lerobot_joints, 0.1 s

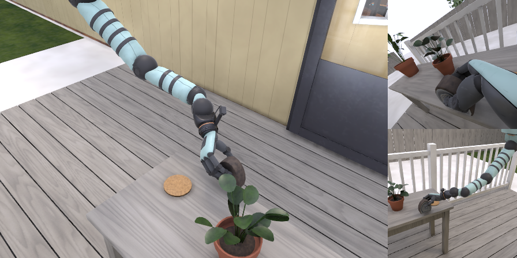R joints -8 47 40 41 -22 73, 806 -53 92, 86 12 -50, 13 -99 0, 32, tips 15 24 124, 23 72 125, 5 71 125, -13 69 122, -32 67 109. Torso joints 14. Camera 1177 -628 764, -54 58 -61, 73 68 1
{"j1.pos": -8.0, "j2.pos": 47.3, "j3.pos": 40.4, "j4.pos": 40.7, "j5.pos": -21.9, "j6.pos": 72.6, "grip.pos": 34, "thumb_x.pos": 14.9, "thumb_y.pos": 24.0, "thumb_z.pos": 124.1, "index_x.pos": 22.7, "index_y.pos": 71.8, "index_z.pos": 125.4, "middle_x.pos": 5.0, "middle_y.pos": 70.8, "middle_z.pos": 125.2, "ring_x.pos": -12.8, "ring_y.pos": 69.2, "ring_z.pos": 121.9, "little_x.pos": -32.2, "little_y.pos": 66.5, "little_z.pos": 109.4, "t1.pos": 14.4}

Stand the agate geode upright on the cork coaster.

{"j1.pos": -6.3, "j2.pos": 42.0, "j3.pos": 50.9, "j4.pos": 39.1, "j5.pos": -25.8, "j6.pos": 69.0, "grip.pos": 18, "thumb_x.pos": 20.9, "thumb_y.pos": 64.1, "thumb_z.pos": 107.1, "index_x.pos": 20.8, "index_y.pos": 48.4, "index_z.pos": 118.3, "middle_x.pos": 5.0, "middle_y.pos": 57.7, "middle_z.pos": 120.8, "ring_x.pos": -11.8, "ring_y.pos": 62.6, "ring_z.pos": 120.1, "little_x.pos": -33.3, "little_y.pos": 65.2, "little_z.pos": 109.3, "t1.pos": 14.5}
